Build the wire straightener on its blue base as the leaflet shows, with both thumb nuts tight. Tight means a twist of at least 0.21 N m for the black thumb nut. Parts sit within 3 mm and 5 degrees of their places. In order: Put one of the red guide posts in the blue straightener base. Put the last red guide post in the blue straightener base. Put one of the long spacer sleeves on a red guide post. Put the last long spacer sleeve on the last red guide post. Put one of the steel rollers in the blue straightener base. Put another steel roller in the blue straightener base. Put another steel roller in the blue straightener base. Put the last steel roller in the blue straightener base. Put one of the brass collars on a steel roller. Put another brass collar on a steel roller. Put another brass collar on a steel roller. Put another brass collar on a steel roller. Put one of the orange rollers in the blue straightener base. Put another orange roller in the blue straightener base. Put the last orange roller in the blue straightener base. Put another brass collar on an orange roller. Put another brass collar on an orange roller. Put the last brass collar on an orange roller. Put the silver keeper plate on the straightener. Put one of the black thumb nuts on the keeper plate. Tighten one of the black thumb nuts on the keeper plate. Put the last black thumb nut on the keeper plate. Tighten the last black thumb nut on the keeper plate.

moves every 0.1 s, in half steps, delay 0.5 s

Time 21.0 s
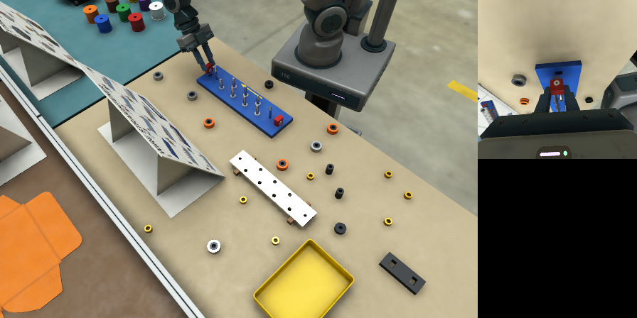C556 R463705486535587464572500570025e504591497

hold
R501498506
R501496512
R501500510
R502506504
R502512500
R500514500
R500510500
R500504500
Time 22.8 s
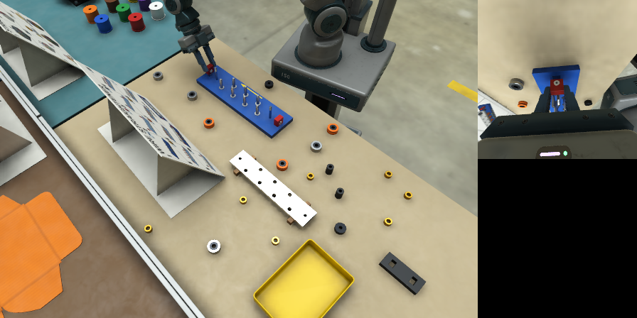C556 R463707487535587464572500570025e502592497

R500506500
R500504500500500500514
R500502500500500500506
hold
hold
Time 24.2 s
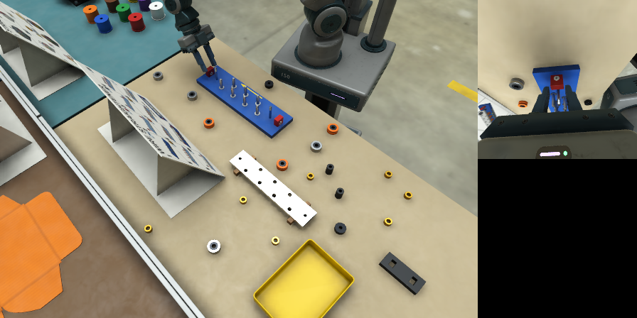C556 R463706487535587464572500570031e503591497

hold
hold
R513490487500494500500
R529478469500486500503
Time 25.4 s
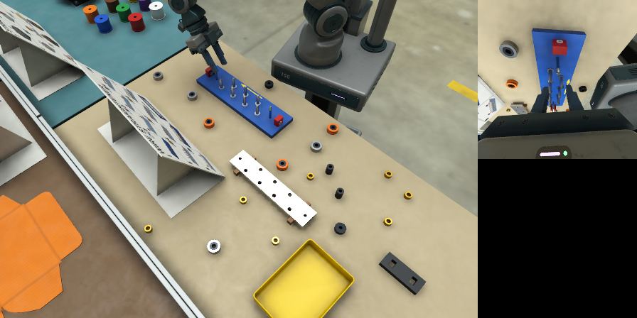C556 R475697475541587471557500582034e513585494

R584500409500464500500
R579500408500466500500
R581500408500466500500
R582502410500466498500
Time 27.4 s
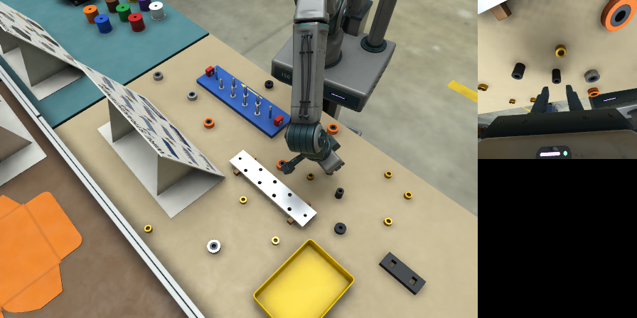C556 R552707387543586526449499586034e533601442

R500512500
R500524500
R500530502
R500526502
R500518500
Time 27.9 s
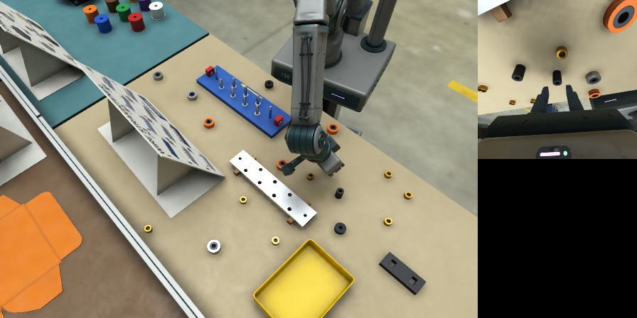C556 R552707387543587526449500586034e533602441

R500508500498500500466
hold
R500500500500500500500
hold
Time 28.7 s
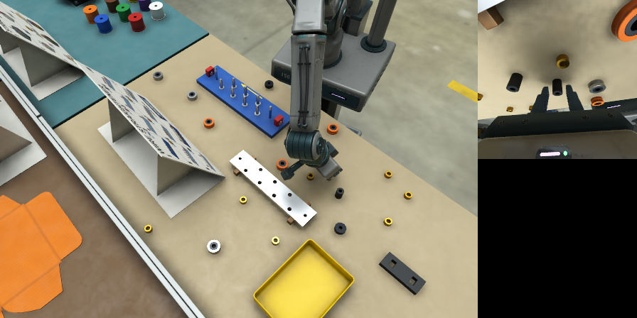C556 R552714388543587525449500586034e532604439

R500496500
R498476502
R493452509
R477430530500496500500
R459420554500490500500
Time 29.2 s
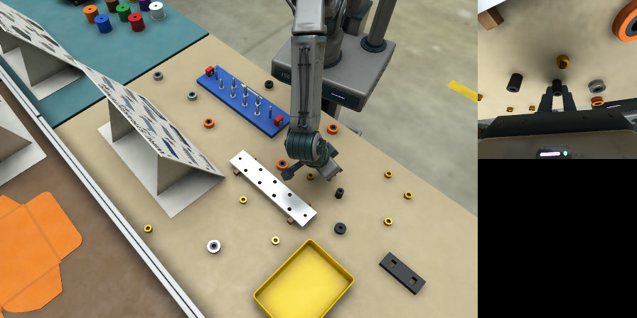C556 R552714387543587525449500586018e532605439

R443428576500488500500
R432444589500488500500
R427462596502486500500
R423472600502486500500
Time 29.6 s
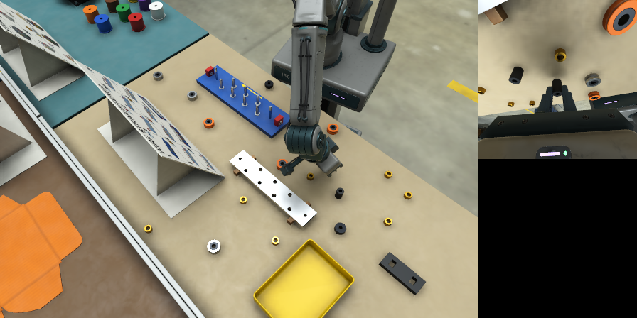C556 R551707389543587525449500586018e533602441

R421484600502486500500
R422490602500486500500
R423502600502486500500
R429510591502488500500e484492538
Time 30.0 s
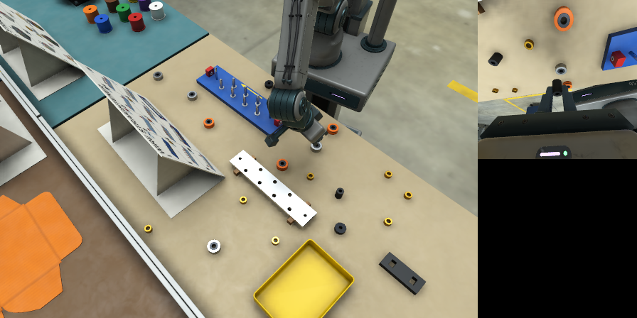C556 R539694405541587528442501582018e533591456

R448520565502490500500e480498522
R469524537
R487520515
R493512507
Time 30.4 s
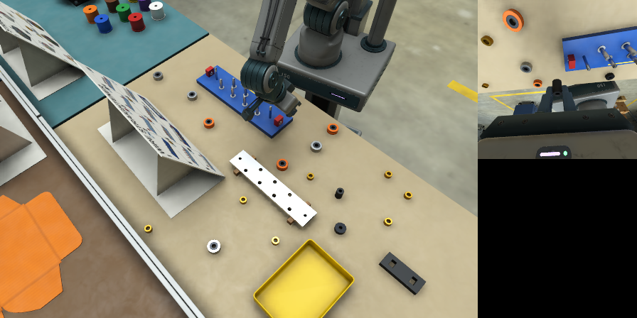C556 R523690426538587532434501576018e531585468

hold
hold
hold
R497502494
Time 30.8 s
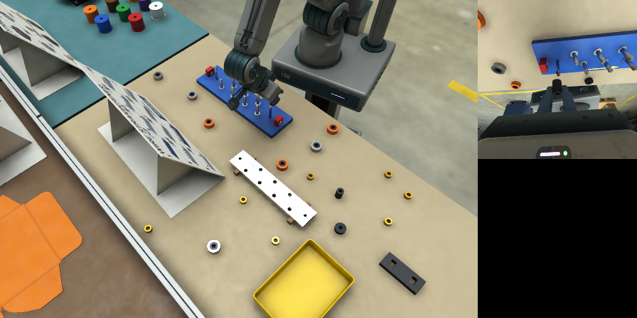C556 R513694438536586535430500572018e528584473

R493504493
R493506493
R498508498
R500512500
R500514500
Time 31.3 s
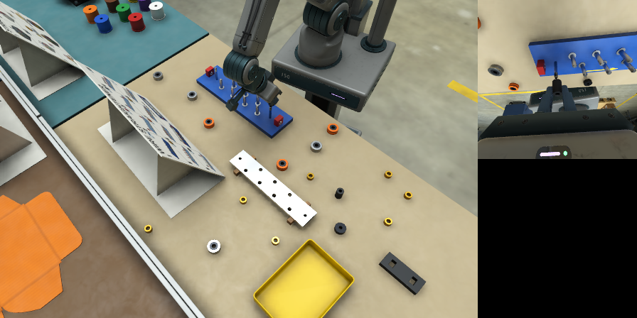C556 R513695438536586535430500572018e527584472

R500510500
hold
hold
hold
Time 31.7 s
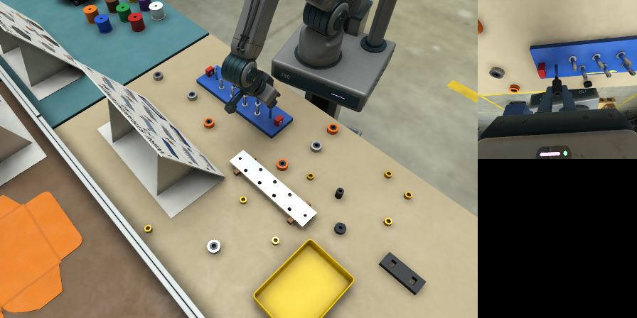C556 R512696437536586535430500572018e526585471

R500514500
R500528500
R500538498
R500540498
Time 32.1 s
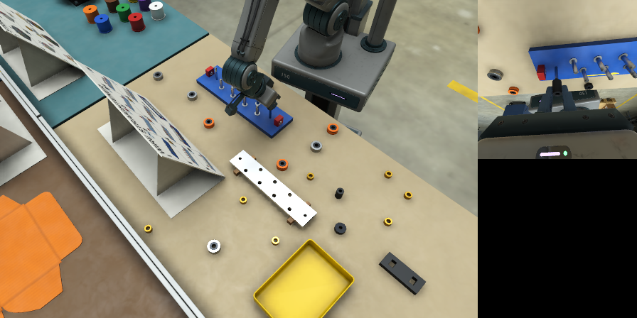C556 R512698437536586535430500572018e525586470

R500538500
R498532500
R498520500498500502500
R500510500498500502514
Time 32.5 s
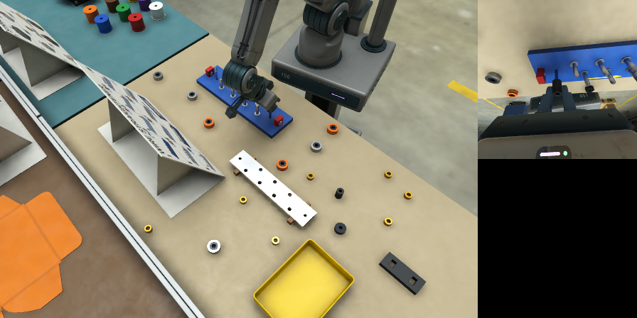C556 R512702437536586535430500572018e524587469

R500504500500500500507
hold
hold
R500494500
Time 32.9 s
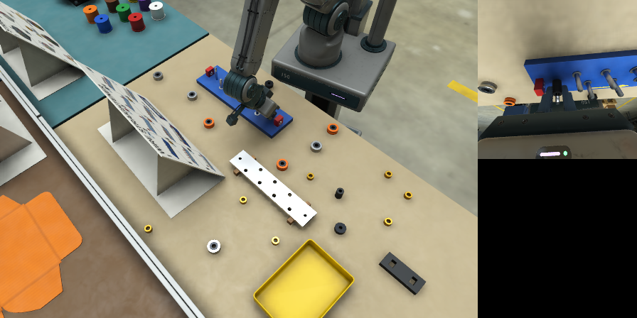C556 R512709437536586535430500572018e520590465

R500474500
R500452496
R500438482
R500436458500500500509
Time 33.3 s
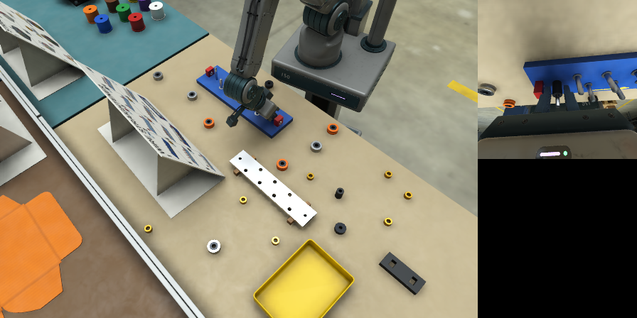C556 R512710437536586535430500572025e520591464

R508450421
R520466394
R532482378
R544490377500502500500
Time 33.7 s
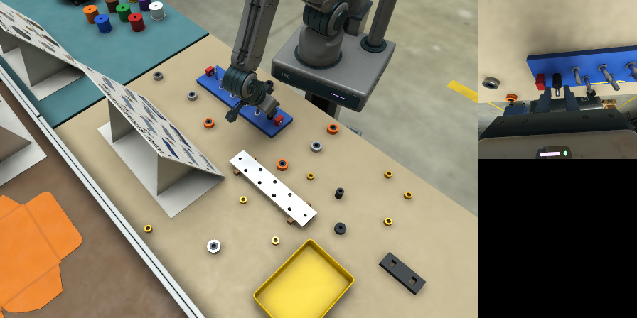C556 R512704436536587535430500572025e522589467

R555496382
R563498387
R572502391
R578506396500502498500
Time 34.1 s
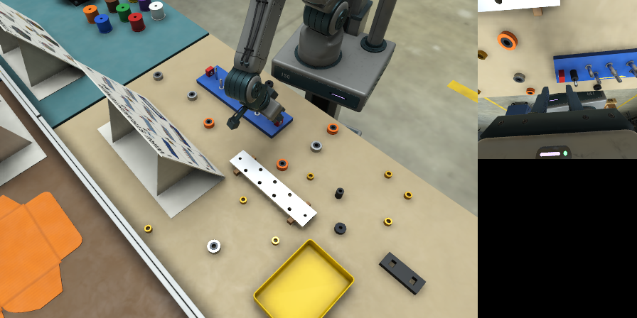C556 R514694419536587535430500572034e525589464

R585514403
R590520411498502500500
R593534427498502500500
R589550443
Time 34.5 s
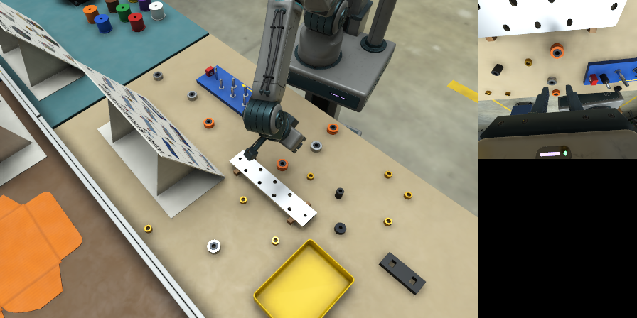C556 R526693394536587535431499572034e526598450

R561556466
R531550485
R508530497
R500512500500502500500
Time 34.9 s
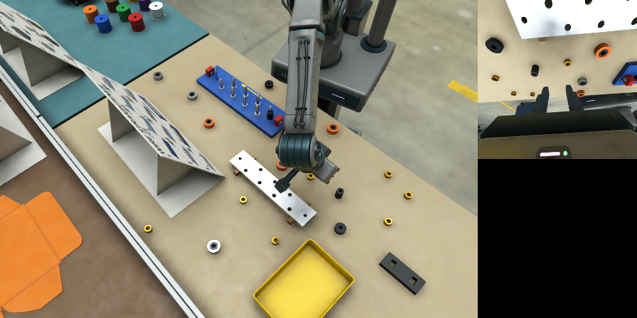C556 R545696374536587534432500573034e532608436

hold
hold
hold
hold
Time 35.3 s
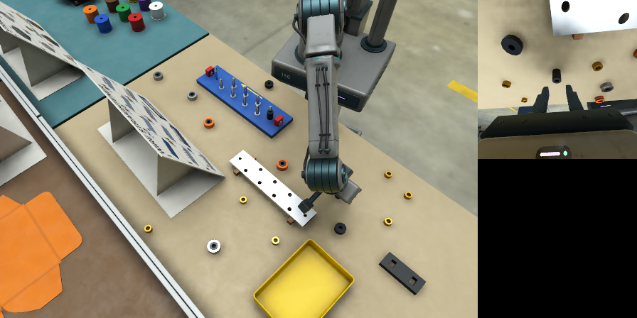C556 R556707368537587534432500573034e537616428

R500512500
R502524502
R502530502
R502526502
R500516500
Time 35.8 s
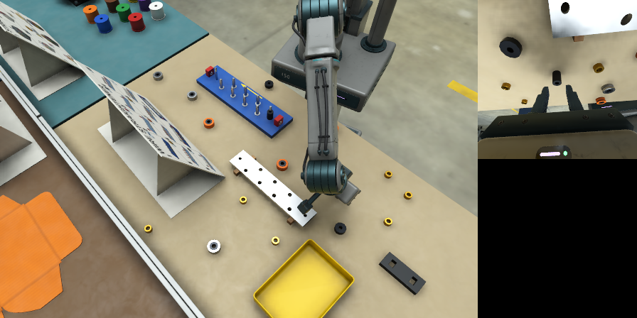C556 R556707368537587534433500574034e537617427

R500508500500500500466
hold
hold
hold
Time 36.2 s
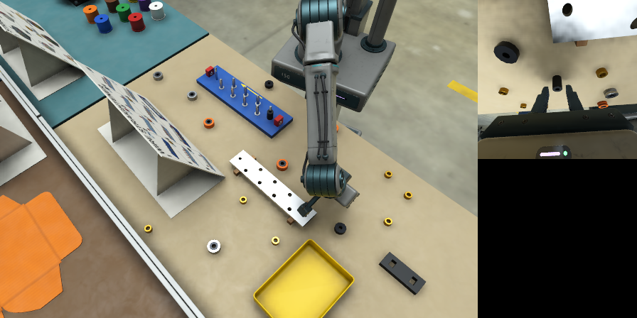C556 R556712368537587534433500574034e536619426

R500496500
R496478502
R491456511
R471440537
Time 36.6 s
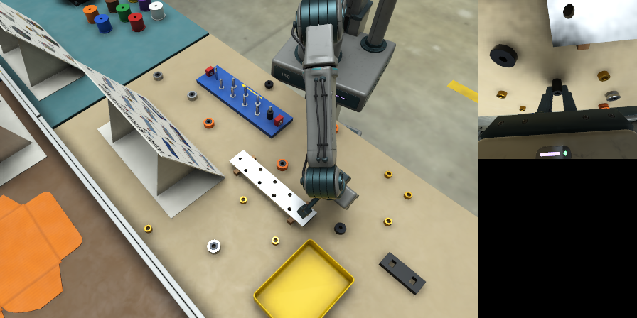C556 R556714368537587534432500574018e536620426

R452436565
R438446582500498500500
R431458591
R427468596
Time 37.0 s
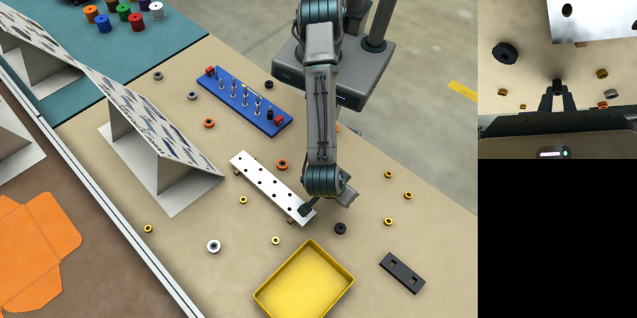C556 R556711368537587534433500574018e536619426

R425474598
R425478598e477456569
R425482598
R423486600500498500500
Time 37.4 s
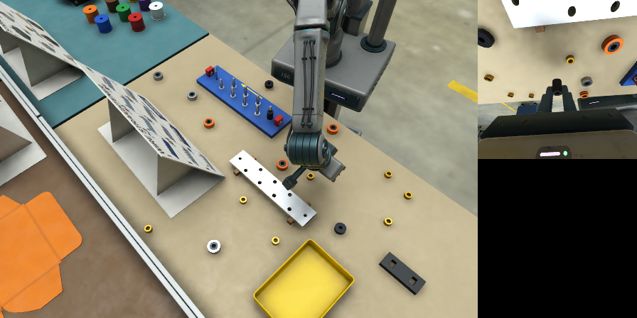C556 R545699382537587533432500573018e533606437

R423488598
R423490598
R425490598
R423492598
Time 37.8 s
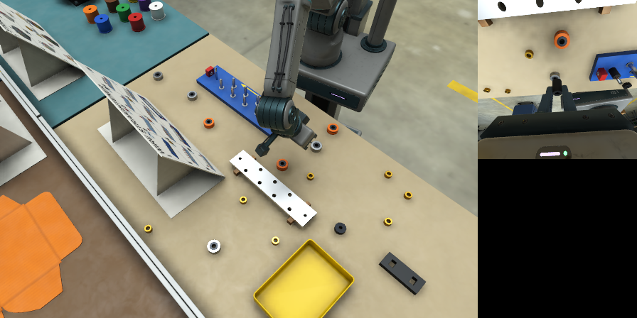C556 R530694402537587534432500573018e529595452

R423494598
R423496598
R425496598
R425498596500498502500
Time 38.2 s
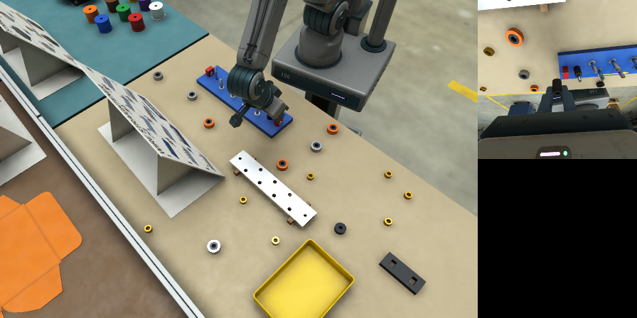C556 R514691423537587534432501573018e526588465

R425500598
R425502598
R425504596
R427510594500498500500
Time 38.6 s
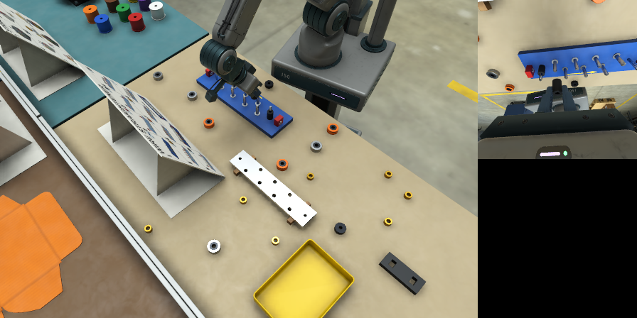C556 R498690444537587534431501573018e524585474

R432514587
R450518563
R469518537
R486514517
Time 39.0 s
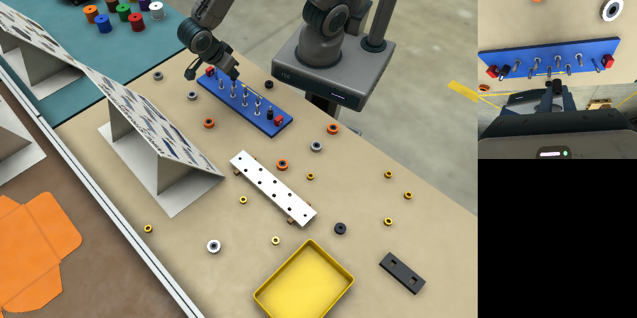C556 R482690464536587534431500572018e521584481

R493508509
hold
hold
hold
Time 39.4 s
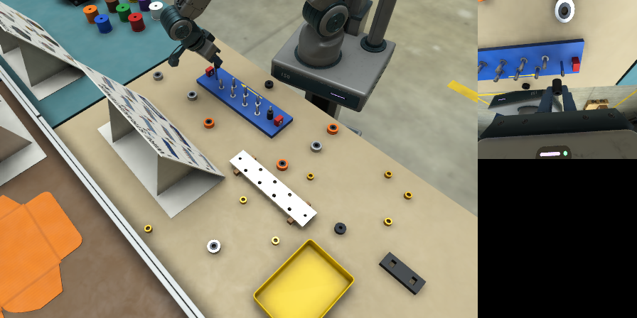C556 R470693480536587534430501572018e514587485

R502502500
R502504502
R500508502
R500510502
R500514500
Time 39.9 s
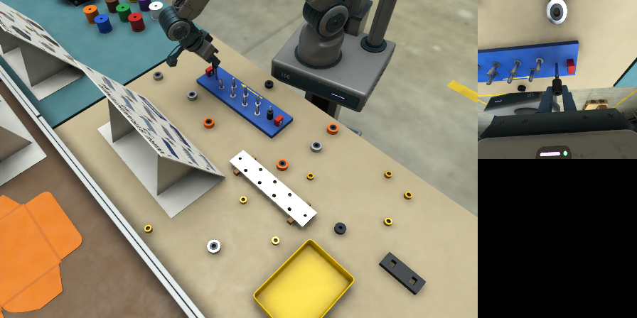C556 R468694482536587535430500572018e512588485

R500514500
R500510500
hold
hold
